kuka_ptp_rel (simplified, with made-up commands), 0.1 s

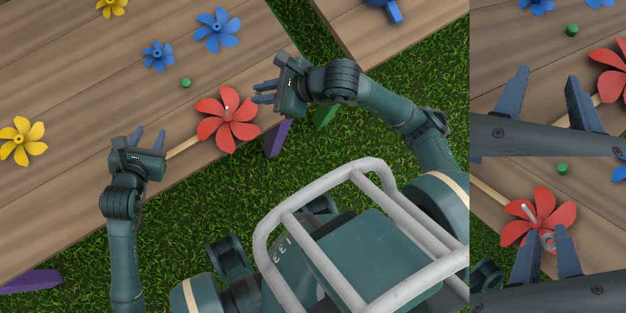R joints 35 26 -31 127 -127 91 4, 433 -51 142, 39 56 -73, 82 -57 0, 17. L joints 2 31 -3 128 -134 69 -6, 462 194 80, 67 -46 -58, -54 -84 3, 40. Torso joints 261. Base. Camera 132 137 1119, 20 -9 -98, -40 -92 0

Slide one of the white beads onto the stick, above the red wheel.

R: PTP_REL {A1 0.68, A2 -1.40, A3 -1.25, A4 -0.57, A5 -0.82, A6 0.09, A7 0.45}
R: GRIP(0.0)
L: PTP_REL {A1 0.43, A2 0.70, A3 2.08, A4 -1.38, A5 -0.21, A6 0.67, A7 1.23}
SET_torso({t1 -1.6})
